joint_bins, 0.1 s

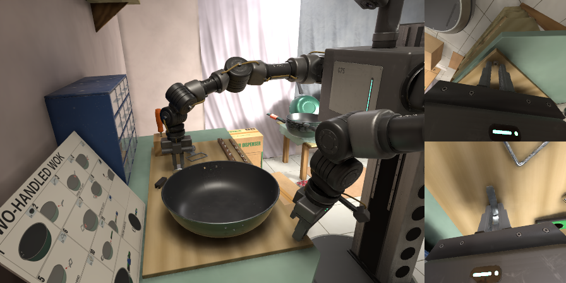R joints 94 -2 -130 34 -68 35 43, 690 -170 24, 0 0 -100, -100 1 0, 13. L joints 102 53 -117 133 -56 -12 107, 418 264 29, 15 -24 -96, 84 54 0, 17. Torso joints 594. Base. Camera 695 733 475, -14 -92 -36, -98 17 -5

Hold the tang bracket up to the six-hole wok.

128 128 128 128 128 128 128 0 129 128 128 128 128 129 128 39 128 128 128 128
